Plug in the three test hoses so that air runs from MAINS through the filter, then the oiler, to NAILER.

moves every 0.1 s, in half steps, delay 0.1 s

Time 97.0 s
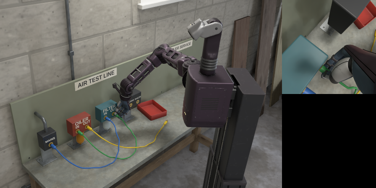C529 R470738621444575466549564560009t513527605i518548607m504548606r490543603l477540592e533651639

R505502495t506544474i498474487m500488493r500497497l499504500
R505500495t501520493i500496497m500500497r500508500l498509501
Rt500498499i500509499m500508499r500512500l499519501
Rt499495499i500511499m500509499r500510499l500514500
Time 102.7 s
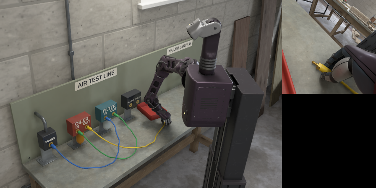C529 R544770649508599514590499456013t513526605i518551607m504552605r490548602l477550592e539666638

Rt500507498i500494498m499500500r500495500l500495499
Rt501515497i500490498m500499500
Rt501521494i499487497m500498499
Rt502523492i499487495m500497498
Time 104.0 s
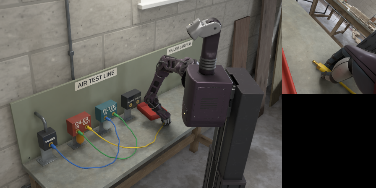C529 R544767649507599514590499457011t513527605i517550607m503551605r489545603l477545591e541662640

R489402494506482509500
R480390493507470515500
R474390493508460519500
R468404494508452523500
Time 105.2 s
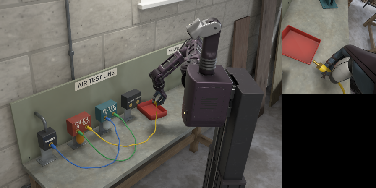C529 R524731647451587497580546539011t513527605i517550607m503551605r489545603l477545591e576639642

R463520499486450523500
R465532500485456519500
R471538499487464517500
R482528499492478510500
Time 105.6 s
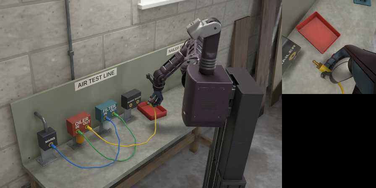C529 R517736646444578471555561557011t513527605i517550607m503551605r489545603l477545591e574640643

hold
hold
hold
hold
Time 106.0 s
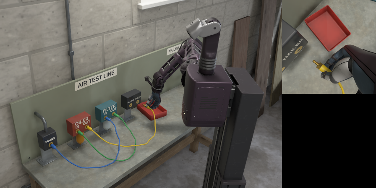C529 R515739646444575465549564559011t513527605i517550607m503551605r489545603l477545591e572640643

R487500508500498500500
R475498521
R472498524502498502500
R477498518502498502500
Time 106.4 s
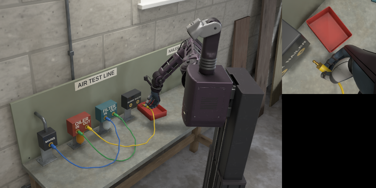C529 R512738650444575465548564560011t513527605i517550607m503551605r489545603l477545591e570641644

R487498508
hold
hold
hold
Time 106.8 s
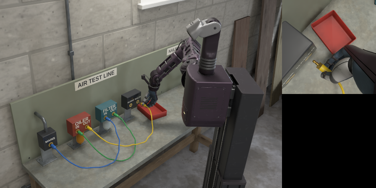C529 R510738651444575465548564560011t513527605i517550607m503551605r489545603l477545591e569642644

R492498503
R488498510500498500500
R484498515
R484500515
R489500508
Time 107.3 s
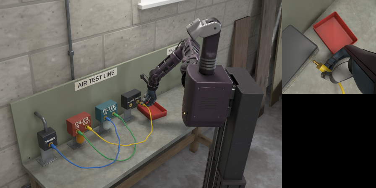C529 R507738654444575464547564560011t513527605i517550607m503551605r489545603l477545591e567642644

hold
hold
hold
hold
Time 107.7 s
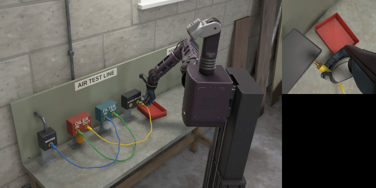C529 R507738654444575464547564560011t513527605i517550607m503551605r489545603l477545591e567643644

R492498503t504534484i499478491m501493497r501494498
R487496506t507546468i499470483m501488494r502492496
R485496507t509549462i498467481m501486493r502491496
R483496509t509549461i497466480l500499500
R483498509i498466480r501492496
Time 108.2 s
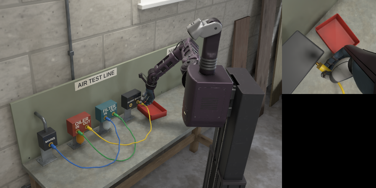C529 R506738655445575464548564560009t514529605i517550607m504550604r490545602l477545591e565643644

R479496510t509549461m500486493
R476496513i498465480
R472496515
R469496518
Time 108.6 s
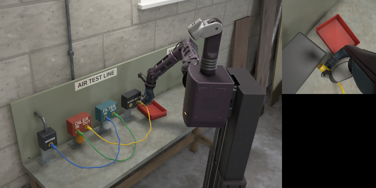C529 R505738656445576464548564560009t513529605i517550607m507550604r489544602l477544591e564644644

R469496518
hold
R474494513
hold
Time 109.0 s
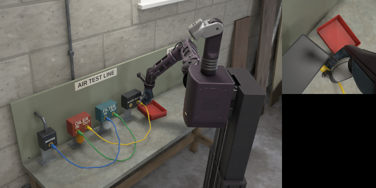C529 R504738657446576464549563560009t512529604i517551607m507550605r489545603l477544591e563644644

hold
R483496507
R490498502
R498500498
R505500495t509548464i499467482m497485493r502492496
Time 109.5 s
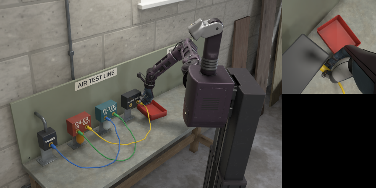C529 R505738657445575464548564560009t513529604i517550607m507550605r489545602l477544591e564644644

R505500493t506541475i499474487m497489495r501497498l500503501
Rt501516493i500492495m498498498r500506499l500508501
Rt500496499i500505498m499506500r500511500l500511500
Rt499493500i500506498m499506500r500510500l500508500
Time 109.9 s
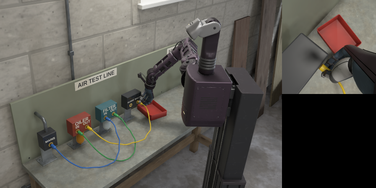C529 R505738656444575464547564561011t513529604i517552606m504552605r489548602l477549592e565643644

Rt499492500i500505499m499506500r500508500l500507500
Rt499494500m500503500r500503500l500505500
Rt500498500i500501500m500501500
R500496498t500496500i500503500m500503500r500504500l500506500
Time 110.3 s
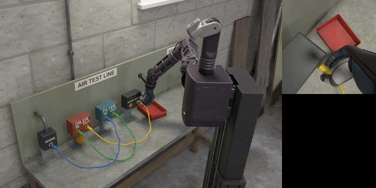C529 R506738656444575464547564560024t513521604i517557605m503558605r489557602l477558592e565643644

R512486500
R526474497500502500500t500498500
R540468476503506504500
R548468452508508509500e567474488
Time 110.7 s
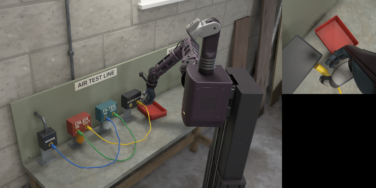C529 R509735656444575465548564560029t513518604i517560605m503560605r489561602l476563592e571640643

R545474437508510511500
R538480440506510509500
R521490461503506506500
hold
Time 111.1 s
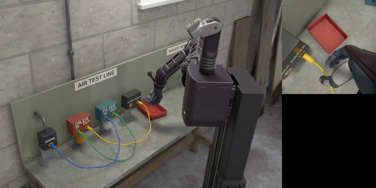C529 R518730645437573473548564560029t513518604i517560605m503560605r489561602l476563592e582637641

hold
hold
hold
R499498496
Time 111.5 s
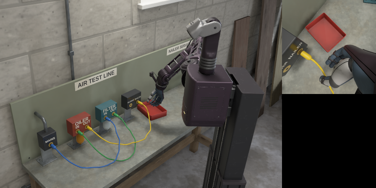C529 R518730644436572473548564560029t513518604i517560605m503560605r489561602l476563592e582637641

R501494494t500493500i500507500m500507500r500507500l500507500
R515472481t500484500i500516500m500516500r500516500l501513499
R531444468
R546418453t500490500m500509500
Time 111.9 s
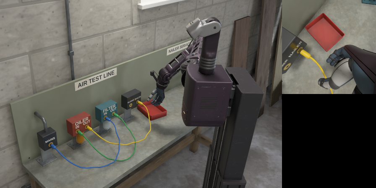C529 R521724641436572473548564560055t512506604i517573605m503573605r489574602l477574591e588633638

R553406444i500503500
R551412446l500501500
R539428456e557450447
R520458476l500501500
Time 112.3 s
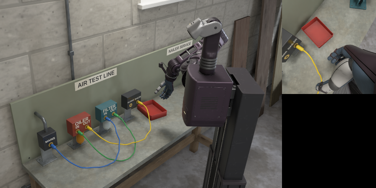C529 R532705631436572474548564560061t512502604i517576605m503576605r489577602l477577591e602621628

Rl500502500
R498498498
hold
hold
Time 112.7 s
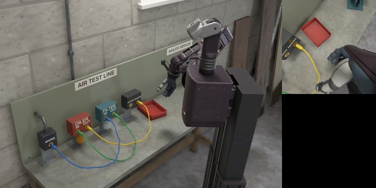C529 R532705631436572473548564560061t512502604i517576605m503576605r489577602l478576591e604620626

hold
hold
hold
hold
R495500497
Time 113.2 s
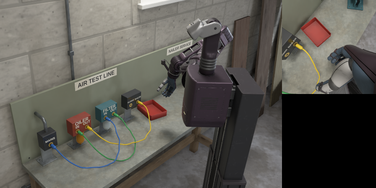C529 R532705630436572473548564560061t512502604i517576605m503576605r489577602l478576591e604620626

hold
hold
hold
hold
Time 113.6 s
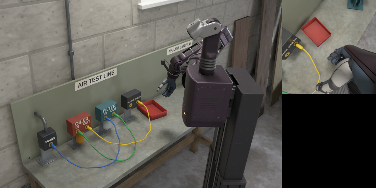C529 R532705630436572473548564560061t512502604i517576605m503576605r489577602l478576591e603620626

hold
hold
hold
hold
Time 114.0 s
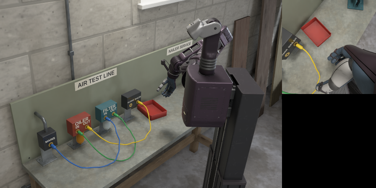C529 R532705630436572473548564560061t512502604i517576605m503576605r489577602l478576591e603620626

hold
hold
hold
hold
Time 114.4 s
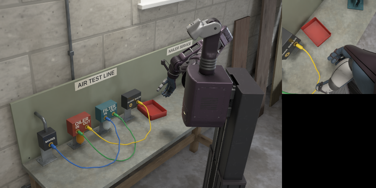C529 R532705630436572473548564560061t512502604i517576605m503576605r489577602l478576591e603620626

done
